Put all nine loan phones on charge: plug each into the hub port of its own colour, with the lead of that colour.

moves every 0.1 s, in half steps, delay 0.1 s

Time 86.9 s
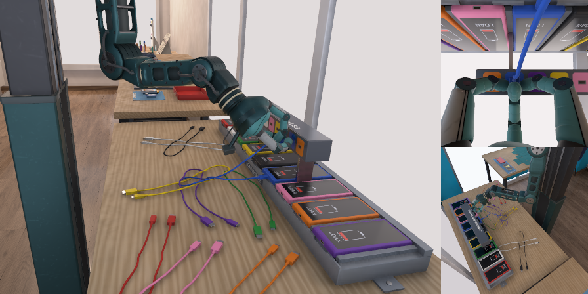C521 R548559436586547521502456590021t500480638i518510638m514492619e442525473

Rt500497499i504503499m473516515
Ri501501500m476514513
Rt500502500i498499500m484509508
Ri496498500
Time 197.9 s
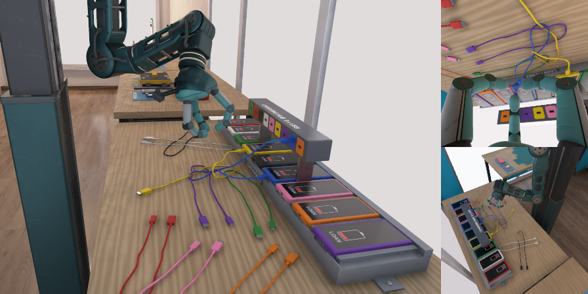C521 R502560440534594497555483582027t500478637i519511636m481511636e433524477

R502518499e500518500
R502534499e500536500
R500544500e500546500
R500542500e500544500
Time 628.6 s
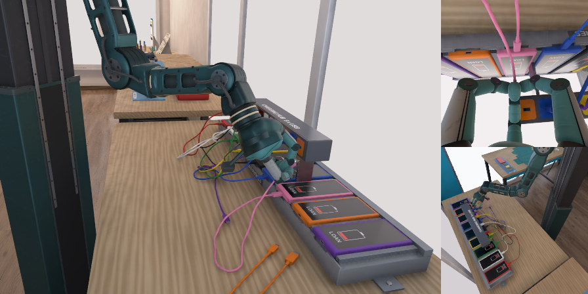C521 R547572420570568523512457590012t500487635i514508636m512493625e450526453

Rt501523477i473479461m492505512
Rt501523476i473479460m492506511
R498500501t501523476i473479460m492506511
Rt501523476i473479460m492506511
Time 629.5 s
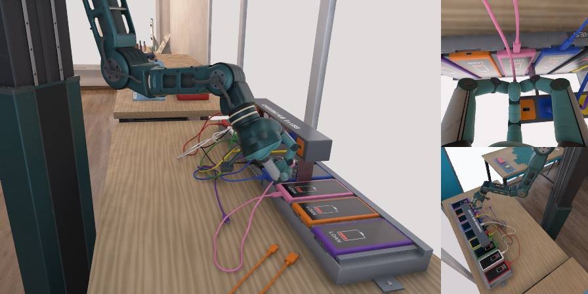C521 R547572419570568523512457590012t500487635i514508636m512493625e451526453

R500482500493498528500t501523477i473479460m492506511
R499476498490498539500t501523477i473479460m492506511
R502474499490500544500t501522477i473479460m492506511
R504476501489500542500t501522477i473479460m492506511
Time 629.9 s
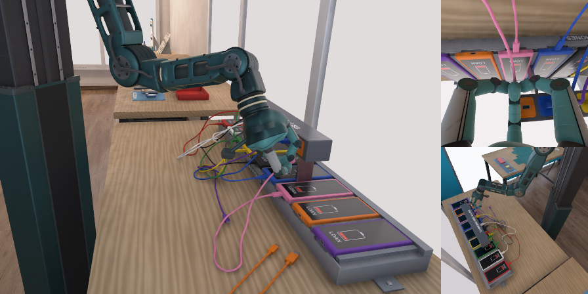C521 R546568419553583519520466592012t500487635i514508636m512493625e461522450

R507484502492500532500t501522477i473479460m492506511
R508492504495500521500t501522477i473479460m492506511
R508500504498500511500t501522477i473479460m492506511
R507502502t501522477i473479460m492506511
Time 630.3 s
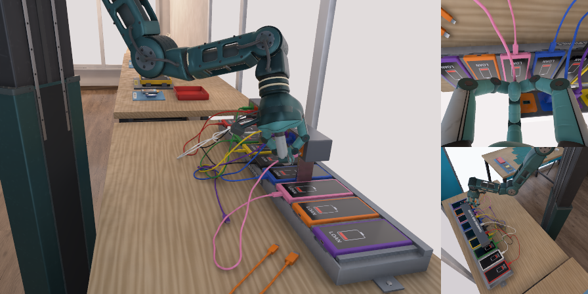C521 R547566419535593514526476593012t500487635i514508636m512493625e470517449

R509504501t501522477i473479460m492506511
Rt501522477i473479460m492506511
Rt501522477i473479460m492506511
Rt501522477i473479460m492506511
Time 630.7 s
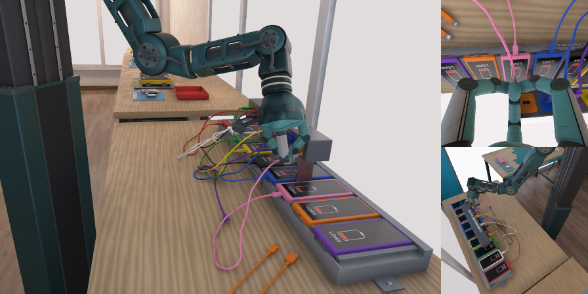C521 R547566419534593514526476593012t500487635i514508636m512493625e471517449

Rt501522477i473479460m492506511
Rt501522477i473479460m492506511
Rt501522477i473479460m492506511
R507504502502500495500t501522477i473479460m492506511
R504506501505500483500t501522477i473479460m492506511
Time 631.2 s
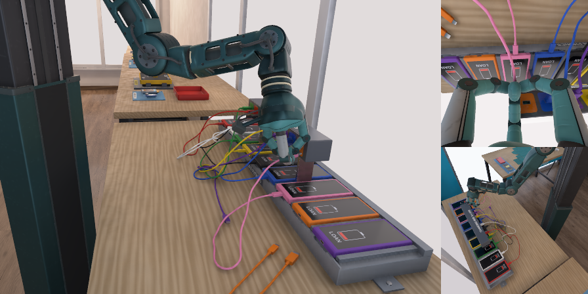C521 R547566419536592515526475593012t500487635i514508636m512493625e470518449

R504506501507500472500t501522477i473479460m492506511
R504506501508500468500t501522477i473479460m492506511
R504504501507500470500t501522477i473479460m492506511
R505502502507500477500t501522477i473479460m492506511
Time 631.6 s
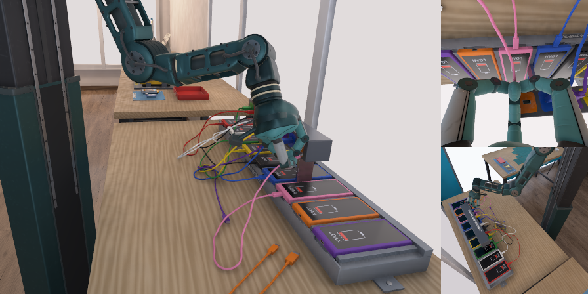C521 R549567420554582519520466592012t500487635i514508636m512493625e461522450

R507502502504500486500t501522477i473479460m492506511
R507506502t501522477i473479460m492506511
R507506502t501522477i473479460m492506511
R507504502t501522477i473479460m492506511
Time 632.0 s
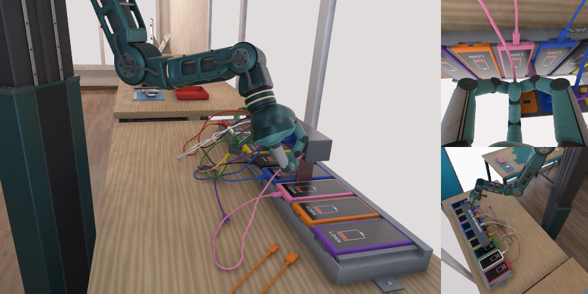C521 R550568420559578521517463591012t500487635i514508636m512493625e459523451

R507504502t501522477i473479460m492506511
Rt501522477i473479460m492506511
R507502502t501522477i473479460m492506511
Rt501522477i473479460m492506511
Rt501522477i473479460m492506511
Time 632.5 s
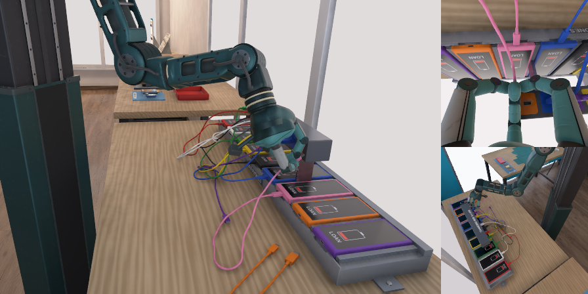C521 R550568420559578520517463591012t500487635i514508636m512493625e459523451

Rt501522477i473479460m492506511
Rt501522477i473479460m492506511
R501502502500500500500t501522477i473479460m492506511
R491502499501500497500t501522477i473479460m492506511
R484504497501500496500t501522477i473479460m492506511
R481504494501500496500t501522477i473479460m492506511
R483502495t501522477i473479460m492506511
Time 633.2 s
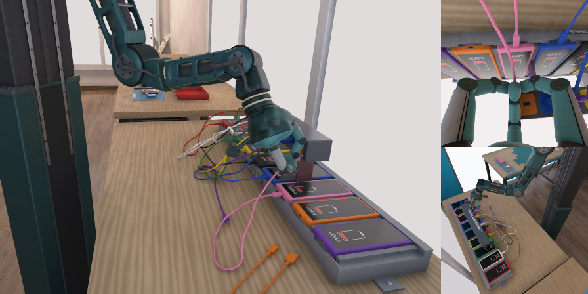C521 R548569420561577521516462591012t500487635i514508636m512493625e455524451

Rt501522477i473479460m492506511
Rt501522477i473479460m492506511
R500502500t501522477i473479460m492506511
Rt501522477i473479460m492506511
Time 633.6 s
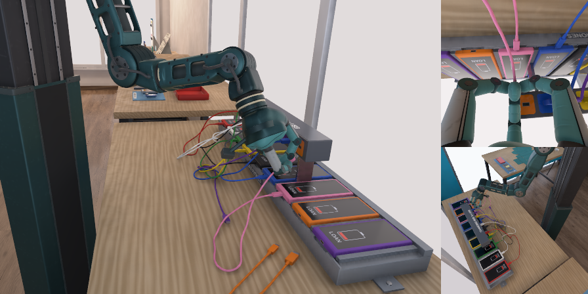C521 R546569419561576521516462591012t500487635i514508636m512493625e455525452

Rt501522477i473479460m492506511
Rt501521479i474479463m490507513
R501500502t501519483i477480469m485510516
Rt501515487i480482476m485510516
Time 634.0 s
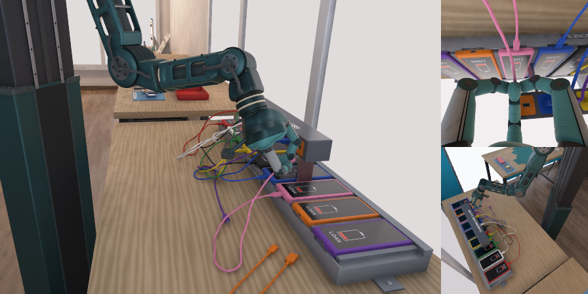C521 R546569419561576521516462591012t500487635i514508636m512493625e455525452

Rt501512490i484484482m485510514
Rt501511492i486486485
Rt501510493i487487487
Rt501509494i488488488m486509513
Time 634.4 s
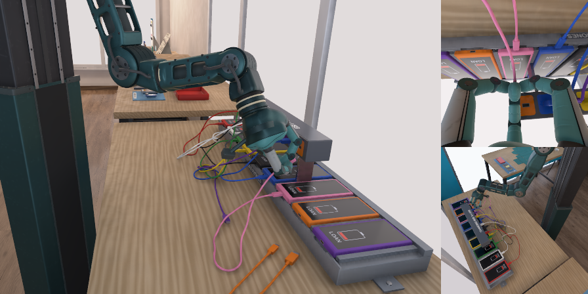C521 R547569419561576521516462591012t500486635i514508636m511494625e455525452

Rt500507496i492492493
Rt500507495i492492492m489507510
Ri492492493
Ri492492492
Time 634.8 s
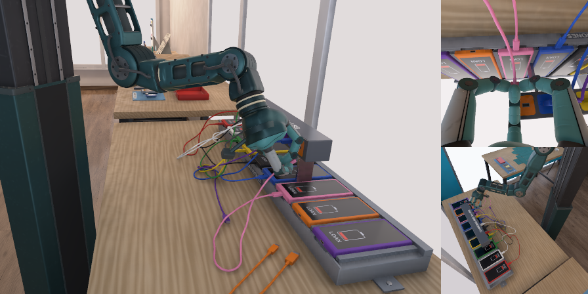C521 R546569419561576521516462591008t500485637i514508638m505497628e455525452

Ri492492492m493505508
Ri492492492
Ri491492492
R502498499i491492491
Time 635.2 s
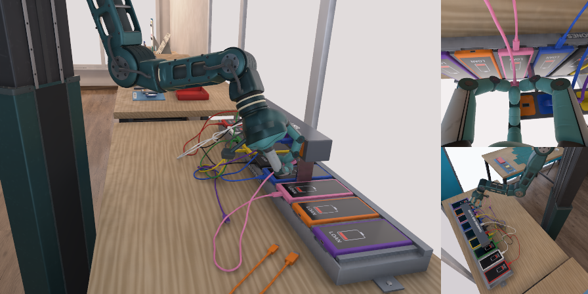C521 R546569419561576521516462591007t500485638i514508638m502499630e455525452

Ri491492491
Ri491492491
Rt500508493i491492491m496503507
Ri490491490
Ri490491490
R498502501499500496500t500515487i482487482m502499502
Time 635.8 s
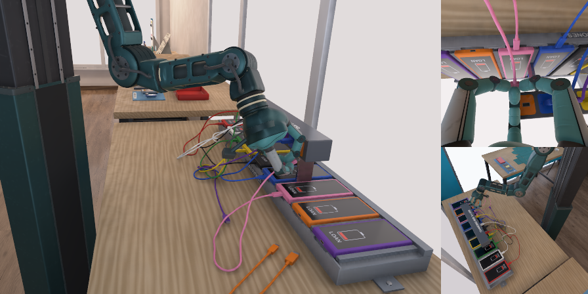C521 R547569419561576521516462591007t500485638i515508638m502499630e455524452

R498504501497502491500t500521480i475483470m511494494
R498506501495502487500t500525475i471481462m516491488
R498506501495502485500i472481463m511494493
R496504501496502489500t501524478i471481466m503499502
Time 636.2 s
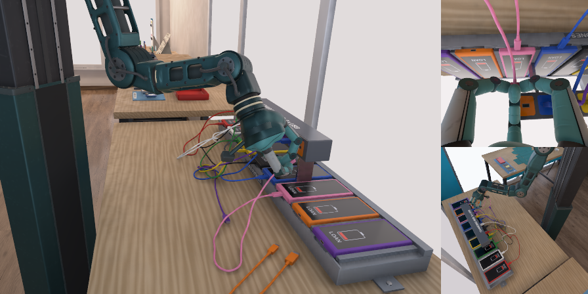C521 R547569419566572519514463592013t500487634i514508635m513493622e451526454

Rt501523480i471480467m494504511
R500500500t501523480i472480466m493504512
Rt501523479i472480465m495504508
Rt501523478i472480464
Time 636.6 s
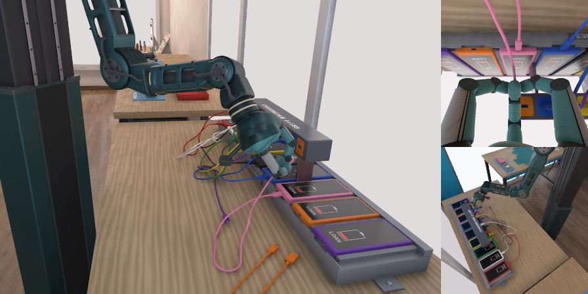C521 R546570419569570517514464592014t500487635i514508636m514492624e449526454

Rt501523478i472479464m494504508
Rt501523478i472479464m493505510
Rt501523477i472479463m492505510
Rt501523477i472479463m492506511
R504498501499500503500t501523477i472479463m491506512
R511494500499502509500t501523477i472479462m491506512
R516490503498502511500t501523477i472479462m491506512
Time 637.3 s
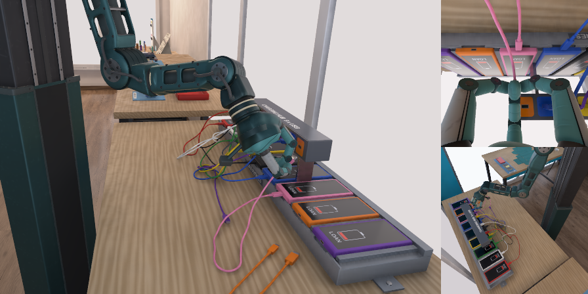C521 R547570419568571517514464592014t500487635i514508636m514492625e451526454

R516490503498502511500t501523477i472479462m491506512
R511494502t501523476i472478461m491506511
R507498502499500504500t501523476i472478461m491506512
R504500501t501523476i472478461m491506512
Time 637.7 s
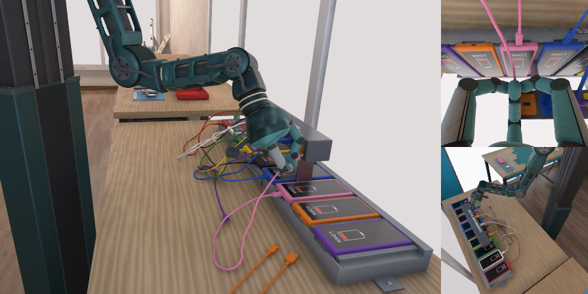C521 R550568420564576515518466593014t500487635i514508636m514492625e455524453

R504500501t501523476i472478461m491507512
R503502501t501523476i472478461m491507512
R504502501t501523476i472478461m490507512
Rt501523476i472478461m490507512
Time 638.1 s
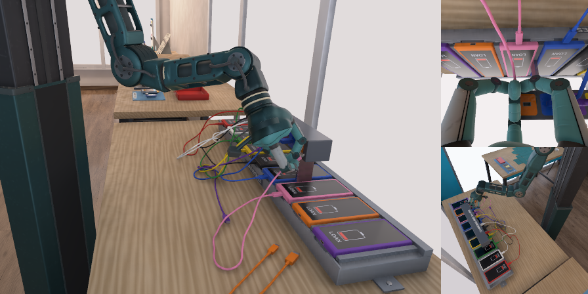C521 R550568420563576515518467593014t500487635i514508636m514492625e456524453

R504502501t501523477i472478461m490507512
Rt501523477i472478461m490507512
Rt501523477i472478461m490507512
R505502502t501523476i472478460m491506511
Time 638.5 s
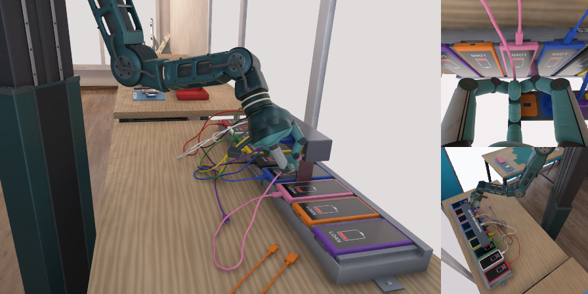C521 R550569420563576515518467593013t500487635i514508636m514492625e456524453

Rt501523476i472478460m491506511
Rt501523476i472478460m491506511
Rt501523476i472478460m491507511
Rt501523477i472478461m491507512
Rt501523477i472478461m491507512
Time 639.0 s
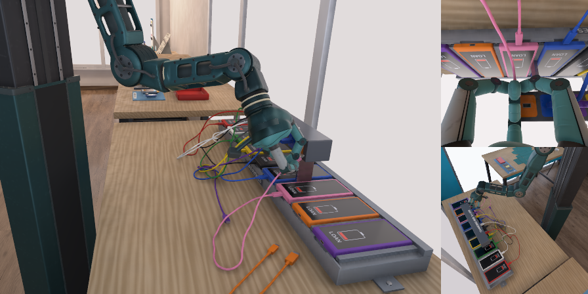C521 R550569420563576515518467593013t500487635i514508636m514492625e456524453

R500500500501500497500t501523476i472478461m491507511
R493502498502500493500t501523476i472478461m491507511
R486506496501500491500t501523476i472478460m491506511
R479508495501500491500t501523477i472478461m491506512
R482506496502500493500t501523477i472478461m491506512
